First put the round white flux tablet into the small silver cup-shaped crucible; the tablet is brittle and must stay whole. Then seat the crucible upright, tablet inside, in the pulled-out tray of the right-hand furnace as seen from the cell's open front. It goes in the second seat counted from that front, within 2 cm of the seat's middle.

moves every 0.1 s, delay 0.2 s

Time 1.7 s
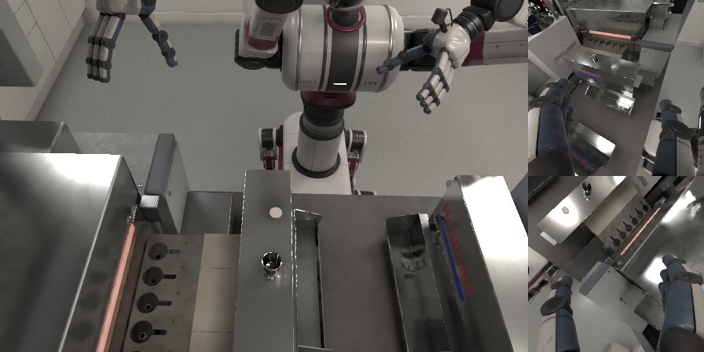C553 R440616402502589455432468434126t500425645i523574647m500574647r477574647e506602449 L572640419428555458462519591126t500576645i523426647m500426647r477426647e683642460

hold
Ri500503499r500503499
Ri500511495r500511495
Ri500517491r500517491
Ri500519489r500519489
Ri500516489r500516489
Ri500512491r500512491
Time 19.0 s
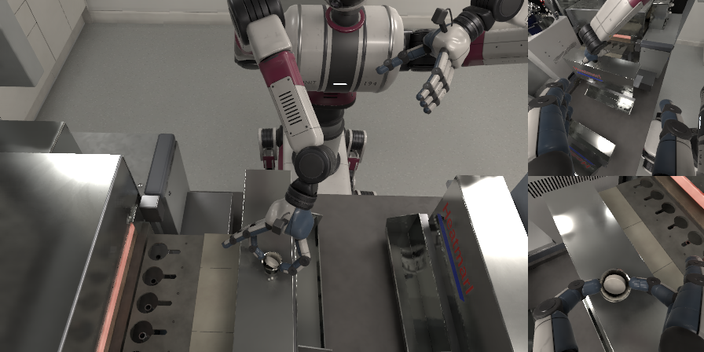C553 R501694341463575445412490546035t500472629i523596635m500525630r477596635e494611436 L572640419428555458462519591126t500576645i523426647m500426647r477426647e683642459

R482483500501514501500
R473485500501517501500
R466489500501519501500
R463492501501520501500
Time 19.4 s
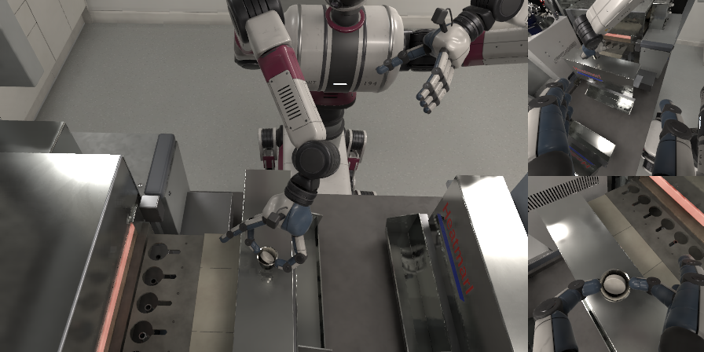C553 R496687341455575452420489558035t500472629i523589639m500525630r477589639e493611436 L572640419428555458462519590126t500576645i523426647m500426647r477426647e683642459

R460496501502520501500
R458499501502520501500e495512489
R457503500501519501500
R456505500501519502500
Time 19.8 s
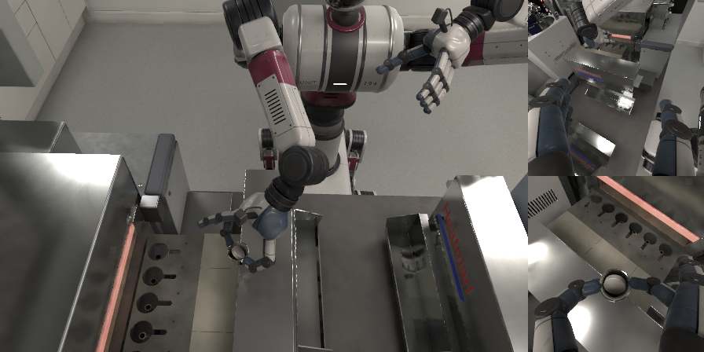C553 R480684342443576469440487579035t500472629i523589639m500525630r477589639e490615431 L572640419428555458462519590126t500576645i523426647m500426647r477426647e683642459

R453509501501519502500
R451513501501519501500
R451518501501519501500
R452523500501517501500
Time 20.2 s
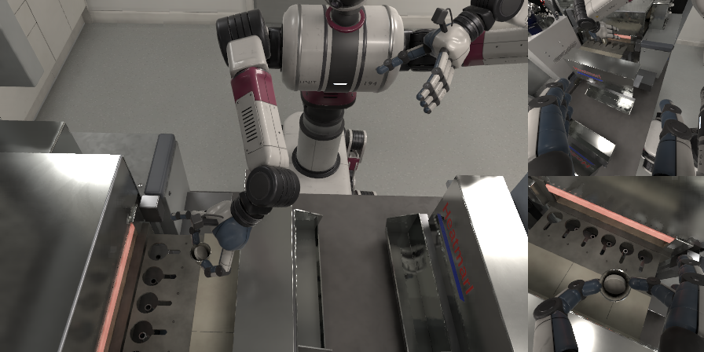C553 R460687343435575487464485592035t500472629i523589639m500525630r477589639e485624425 L572640419428555458462519590126t500576645i523426647m500426647r477426647e683642459

R458528500501513501500
R465530501501509501500
R475526501500505501500
R485521500500502501500
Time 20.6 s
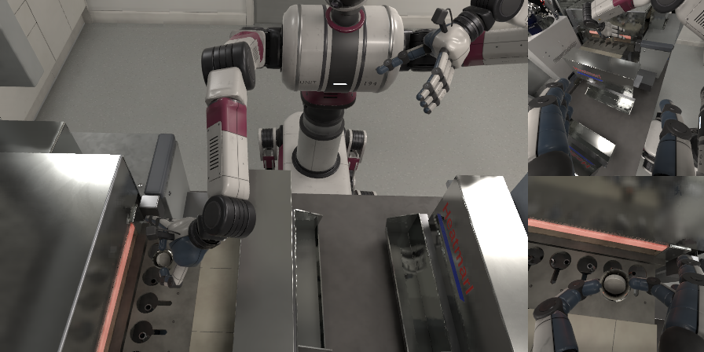C553 R441698343434575504486483597035t500472629i523589639m500525630r477589639e478637418 L572640419428555458462519590126t500576645i523426647m500426647r477426647e683642459

R493512500
hold
hold
R501500500499500500500
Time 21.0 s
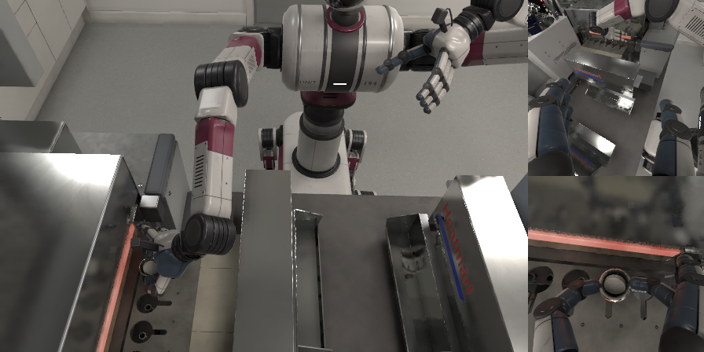C553 R435705343434574506489482598035t500472629i523589639m500525630r477589639e476641417 L572640419428555458462519590126t500576645i523426647m500426647r477426647e683642459

hold
R500500500
R500501500
R500503499
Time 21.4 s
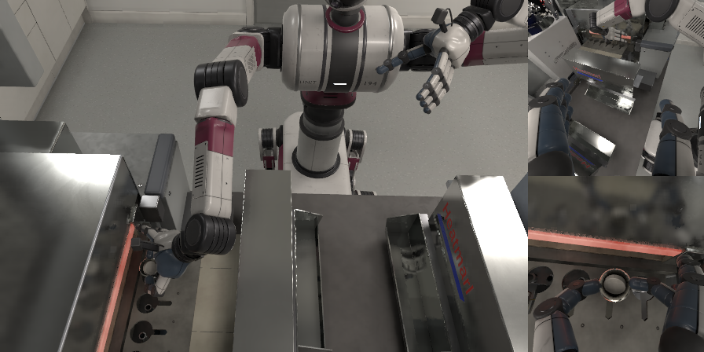C553 R435705343434574506489483598035t500472629i523589639m500525630r477589639e476640417 L572640419428555458462519591126t500576645i523426647m500426647r477426647e683642459

R500505498
R500505497
R500505497
R500505499
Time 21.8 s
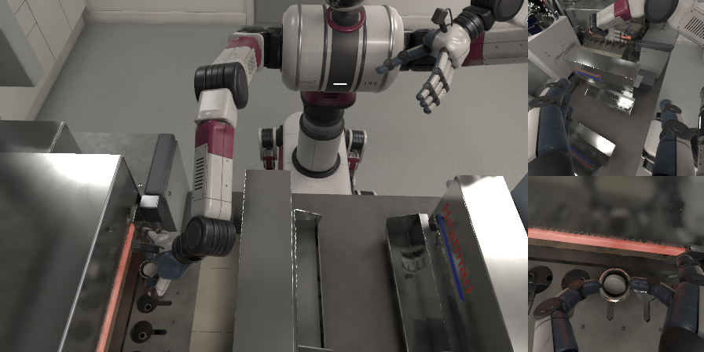C553 R435707343434575506489483598035t500472629i523589639m500525630r477589639e476642416 L572640419428555458462519591126t500576645i523426647m500426647r477426647e683642459

R500505500
R500505500e504502498
R500505500
R500505500
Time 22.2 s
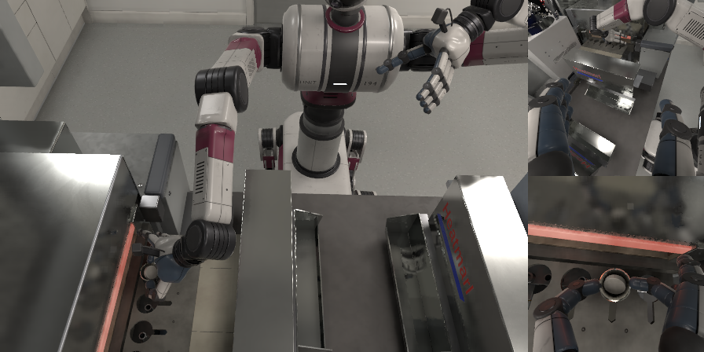C553 R435709342434575506489483598035t500472629i523589639m500525630r477589639e477644415 L572640419428555458462519590126t500576645i523426647m500426647r477426647e683642459

R500505500
R500505500
R500505500
R500505500
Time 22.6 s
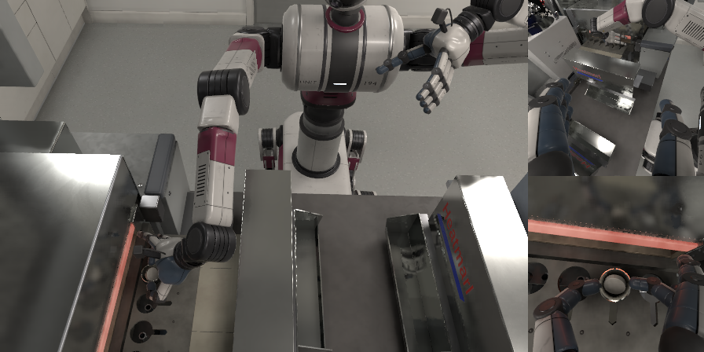C553 R435711342434575506489483598035t500472629i523589639m500525630r477589639e477644415 L572640419428555458462519591126t500576645i523426647m500426647r477426647e683642459

R500505500
R500500500
hold
hold
